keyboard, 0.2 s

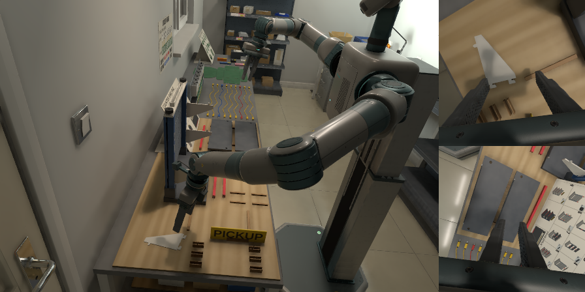R 176 480 1454, -20 98 -4, -96 -21 -20, 25. L -73 773 737, -23 97 1, 35 7 94, 87. Base. Camera 861, 4 53 85, 100 -7 0

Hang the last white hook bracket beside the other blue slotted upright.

L> a9 f2 s17 q3 l7
